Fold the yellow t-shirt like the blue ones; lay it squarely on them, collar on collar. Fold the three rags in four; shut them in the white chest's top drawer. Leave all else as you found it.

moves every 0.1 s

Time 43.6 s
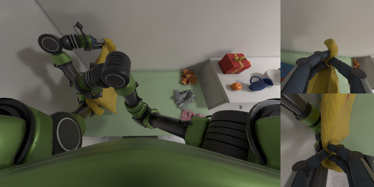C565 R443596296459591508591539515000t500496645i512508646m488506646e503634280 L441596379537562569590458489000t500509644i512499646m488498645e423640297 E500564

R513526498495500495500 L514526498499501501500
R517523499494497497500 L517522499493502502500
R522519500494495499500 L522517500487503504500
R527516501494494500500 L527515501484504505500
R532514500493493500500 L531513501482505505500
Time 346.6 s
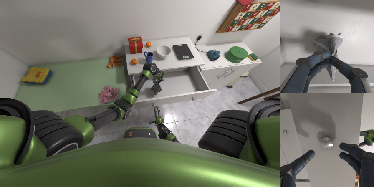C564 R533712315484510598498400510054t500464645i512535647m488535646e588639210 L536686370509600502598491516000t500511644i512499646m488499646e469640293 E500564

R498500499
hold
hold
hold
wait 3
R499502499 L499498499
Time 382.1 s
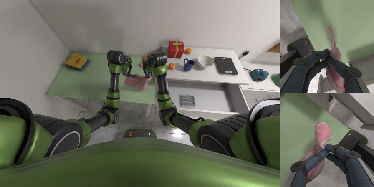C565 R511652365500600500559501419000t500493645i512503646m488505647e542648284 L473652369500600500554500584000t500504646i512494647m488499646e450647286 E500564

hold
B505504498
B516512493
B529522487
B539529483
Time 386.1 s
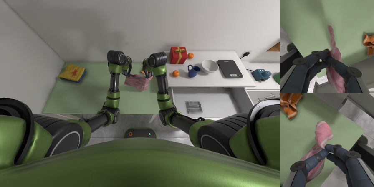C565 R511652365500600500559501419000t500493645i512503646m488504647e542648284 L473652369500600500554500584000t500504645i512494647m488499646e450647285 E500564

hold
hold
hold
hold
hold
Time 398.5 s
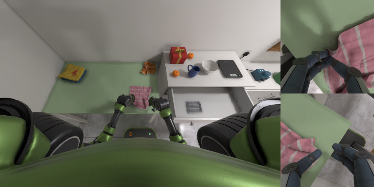C564 R524706318501600499556499417024t500479645i512520647m488520647e562651222 L476717330500600500554500584000t500504645i512494647m488499646e436654234 E500564

R499511505498500499500
R499513506
R499514507498500498500
R499514506
R499514505499500499500
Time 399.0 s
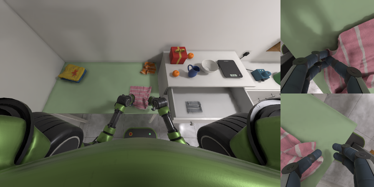C564 R524712321503600496556496417024t500479645i512520647m488520647e560652227 L476717330500600500554500584000t500504645i512494647m488499646e436654234 E500564

R499514505499500499500
R498514505
R498514505
R497513504
R497512503
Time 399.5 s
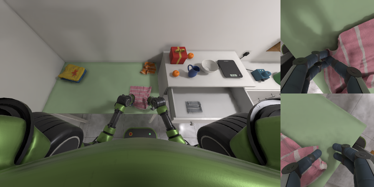C564 R523719324504600495556494417024t500479645i512520647m488520647e559653230 L476717330500600500554500584000t500504645i512494647m488499646e436654234 E500564

R498509502
R499506502
R499503501
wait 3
R500500499
hold
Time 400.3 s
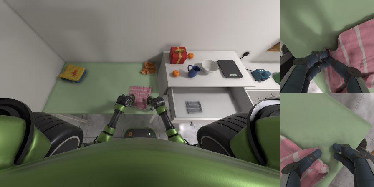C564 R522721324504600496556494417024t500479645i512520647m488520647e559653232 L476717330500600500554500584000t500504645i512494647m488499646e436654234 E500564

R500501499
R500502499
R500502499
R500502499
hold
hold
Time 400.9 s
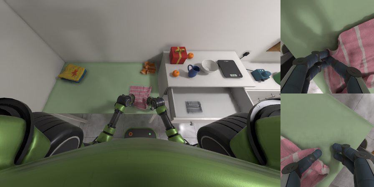C564 R522722325503600496556495417024t500479645i512520647m488520647e559653232 L476717330500600500554500584000t500504645i512494647m488499646e436654234 E500564

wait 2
R502502498
R504502497t500499501
R507501496500500501500
R510501495
R512502494
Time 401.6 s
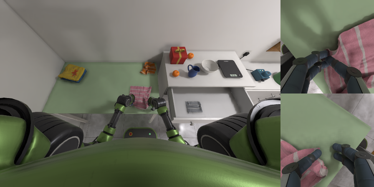C564 R525722324502600496556496417025t500479646i512520647m488520647e559653230 L476717330500600500554500584000t500504645i512494647m488499646e436654234 E500564

R513501493
R513501493
R513501493
R513501493
R514501493
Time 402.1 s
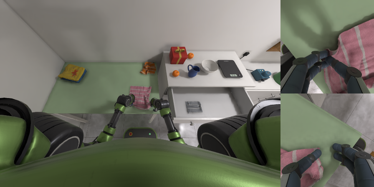C564 R530722321502600496556496417025t500479646i512520647m488520647e558652226 L476717330500600500554500584000t500504645i512494647m488499646e436654234 E500564

R513501494
R513501494
R511501494
R509501495t500500499
R506501496
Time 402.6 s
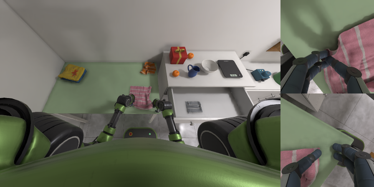C564 R535722319502600496556496417025t500479645i512520647m488520647e557651223 L476717330500600500554500584000t500504645i512494647m488499646e436654234 E500564

R504501498
hold
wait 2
R500497499t500500501
R500495499
R500491499
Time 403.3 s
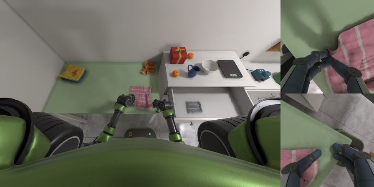C564 R535721319502600496556495417025t500479646i512520647m488520647e556651222 L476717330500600500554500584000t500504645i512494647m488499646e436654234 E500564

R500489500
R499487501501502500500
R498487502501504500500
R495486505502505501500
R493488508502505501500
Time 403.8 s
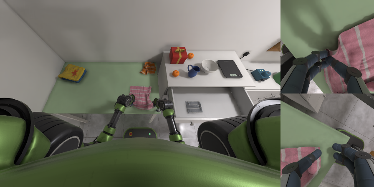C564 R535716320502600497553496415025t500479646i512520647m488520647e557651222 L476717330500600500554500584000t500504645i512494647m488499646e436654234 E500564

R491489511502505501500
R491491512502505501500
R492494510
R494496507501502500500
R497498504501501500500
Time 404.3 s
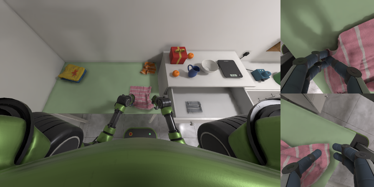C564 R531713324501600499548499412025t500479646i512520647m488520647e558652225 L476717330500600500554500584000t500504645i512494647m488499646e436654234 E500564

hold
hold
R500500499
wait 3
R494502500
R489505502
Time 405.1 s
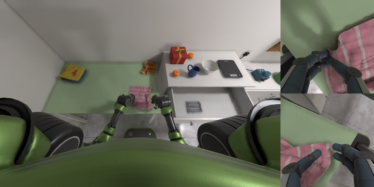C564 R530713325501600500547500412025t500479646i512520647m488520647e558652226 L476717330500600500554500584000t500504645i512494647m488499646e436654234 E500564

R487508503
R489509503
R493511501
R496512500
R498513499
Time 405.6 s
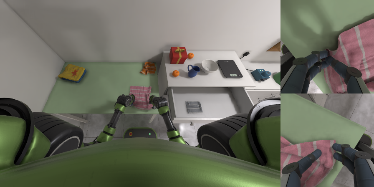C564 R526717326501600500547500412025t500479646i512520647m488520647e559653228 L476717330500600500554500584000t500504645i512494647m488499646e436654234 E500564

R499513499
R500509499
hold
R500501499
hold
hold
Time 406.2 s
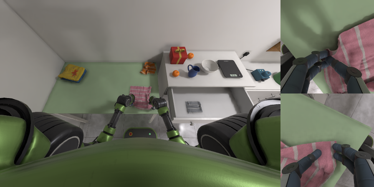C564 R526721326501600500547500412025t500479646i512520647m488520647e559653229 L476717330500600500554500584000t500504645i512494647m488499646e436654234 E500564

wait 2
R500501499
R500502499
R500503499
R500503500
R500503500
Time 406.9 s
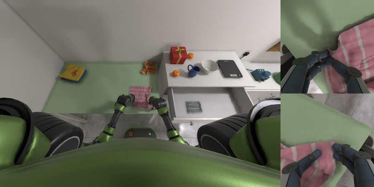C564 R526722326501600500547500412025t500479646i512520647m488520647e559653229 L476717330500600500554500584000t500504645i512494647m488499646e436654234 E500564

hold
R501503499
hold
R501502499
Rt500499500
hold
Rm500499500
R500502499i500501500
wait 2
Rt500503500i500496500m500496500
Rt500504500
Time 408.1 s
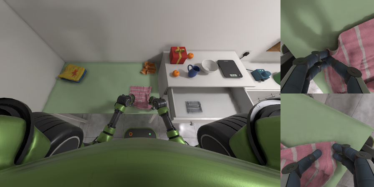C564 R526722326501600500547500412023t500479645i512520646m488519646e558653229 L476717330500600500554500584000t500504645i512494647m488499646e436654234 E500564

Rt500504500i500496500m500496500
Rt500504500i500496500m500496500
R501503499t500504500i500496500m500496500
Rt500504500i500496500
Rt500504501i500496501m500496501
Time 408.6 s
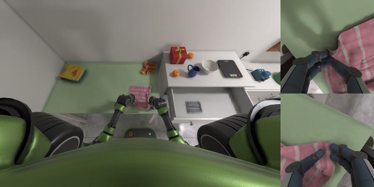C564 R526722327501600500547500412010t500486645i512513646m488513646e558653229 L476717330500600500554500584000t500504645i512494647m488499646e436654234 E500564

R500502498t500504501i500496501
Rt500504500i500496500m500496500
Rt500505500i500495500m500495500
Rt500505500i500495500m500495500
Rt500504500i500495500
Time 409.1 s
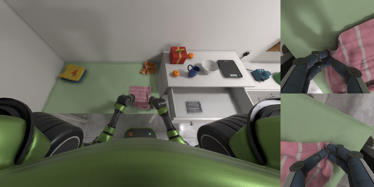C564 R526722327501600501547500412000t500492645i512507647m488507646e558653229 L476717330500600500554500584000t500504645i512494647m488499646e436654234 E500564

R501503498t500505500i500495500m500495500
Rt500500499i500494500
R501503498t500500499i500494499m500494499
Rt500506498i500495498m500496498
Rt500515494i500491495m500491496
R500502499t500521490i500487493m500487493
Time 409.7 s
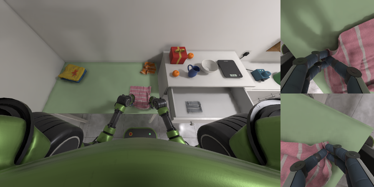C564 R526722327501600501547500412000t500492646i512504647m488505647e559653229 L476717330500600500554500584000t500504645i512494647m488499646e436654235 E500564

Rt500522489i500485492m500485492
hold
Rt500520489
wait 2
R501497499 L499498500
R501491500 L499495500
R500482502 L499490501
